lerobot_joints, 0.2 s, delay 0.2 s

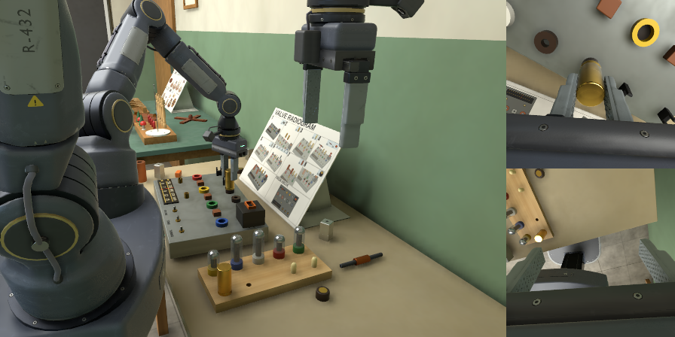R joints -8 9 11 93 -21 85 22, 403 -190 424, 0 0 -100, 0 -100 0, 110. L joints 61 36 33 105 -54 45 -142, 378 443 110, 0 0 -100, -56 83 0, 29. Torso joints 587. Base. Camera 205 -620 538, 21 91 -35, 97 -22 1
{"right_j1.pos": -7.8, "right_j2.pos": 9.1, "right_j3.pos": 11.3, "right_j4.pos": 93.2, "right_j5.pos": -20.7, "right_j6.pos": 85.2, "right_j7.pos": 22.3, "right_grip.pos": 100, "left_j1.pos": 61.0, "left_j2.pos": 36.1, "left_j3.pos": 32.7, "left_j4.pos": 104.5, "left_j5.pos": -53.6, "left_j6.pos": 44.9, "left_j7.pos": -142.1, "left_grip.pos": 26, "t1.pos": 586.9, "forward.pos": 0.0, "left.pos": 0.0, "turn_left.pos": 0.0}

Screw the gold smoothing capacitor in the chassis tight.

{"right_j1.pos": -7.8, "right_j2.pos": 9.1, "right_j3.pos": 11.3, "right_j4.pos": 93.2, "right_j5.pos": -20.7, "right_j6.pos": 85.2, "right_j7.pos": 22.3, "right_grip.pos": 100, "left_j1.pos": 61.0, "left_j2.pos": 35.9, "left_j3.pos": 32.7, "left_j4.pos": 104.7, "left_j5.pos": -53.5, "left_j6.pos": 45.0, "left_j7.pos": -142.0, "left_grip.pos": 40, "t1.pos": 587.0, "forward.pos": 0.1, "left.pos": -0.1, "turn_left.pos": 0.0}
